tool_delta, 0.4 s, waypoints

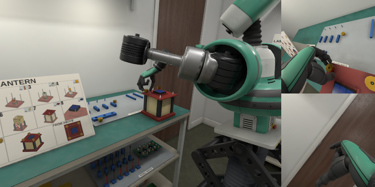R 399 87 1273, -40 76 51, -47 -65 60, 72, tips 16 -12 123, 15 106 123, 6 44 74, -10 40 66, -21 39 59. L 45 257 901, 1 100 0, 100 -1 -9, 29, tips 15 -25 125, 24 -69 126, 6 -69 125, -10 -40 66, -21 -40 59. Base. Camera 416, 1 30 95, 100 -4 0

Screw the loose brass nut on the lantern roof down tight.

R500500500500500500499t500500500m500500500l500500500 L500500500500500500476t501484497i499513498m500509498r500500499l500500499
